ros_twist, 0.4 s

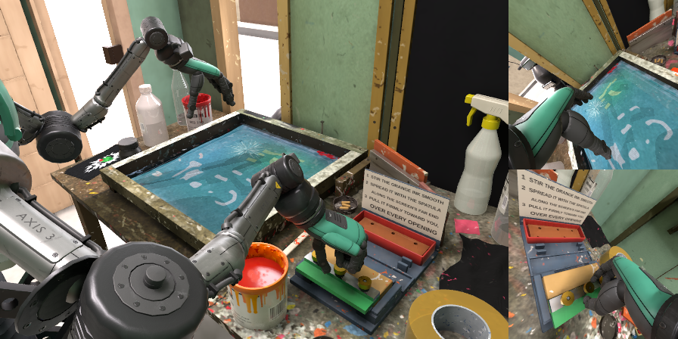R 518 -352 78, 0 0 -100, 76 -65 -1, 18, tips 14 24 124, 15 70 125, 6 44 69, -10 41 63, -21 39 57. L 555 125 234, 0 0 -100, -100 0 0, 96, tips 15 12 123, 21 -106 124, 4 -106 125, -13 -107 122, -28 -104 102. Base. Camera 118 -705 597, 48 72 -51, 81 -58 -7

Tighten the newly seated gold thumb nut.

right_twist: {linear: {x: -0.001, y: -0.001, z: 0.000}, angular: {x: 0.02, y: 0.00, z: 0.01}}
right_gripper: {position: 0.014}
right_thumb: {thumb_x: 0.002, thumb_y: 0.012, thumb_z: 0.000}
right_index: {index_x: 0.000, index_y: -0.007, index_z: 0.000}
right_middle: {middle_x: 0.000, middle_y: 0.000, middle_z: 0.010}
right_ring: {ring_x: 0.000, ring_y: -0.001, ring_z: 0.005}
right_little: {little_x: 0.000, little_y: -0.002, little_z: 0.006}
left_twist: {linear: {x: 0.000, y: 0.000, z: 0.000}, angular: {x: 0.00, y: 0.00, z: 0.00}}
left_gripper: {position: 0.096}
left_thumb: {thumb_x: 0.000, thumb_y: 0.000, thumb_z: 0.000}
left_index: {index_x: 0.000, index_y: 0.000, index_z: 0.000}
left_middle: {middle_x: 0.000, middle_y: 0.000, middle_z: 0.000}
left_ring: {ring_x: 0.000, ring_y: 0.000, ring_z: 0.000}
left_little: {little_x: 0.000, little_y: 0.000, little_z: 0.000}
cmd_vel: {linear: {x: 0.000, y: 0.000}, angular: {z: 0.000}}
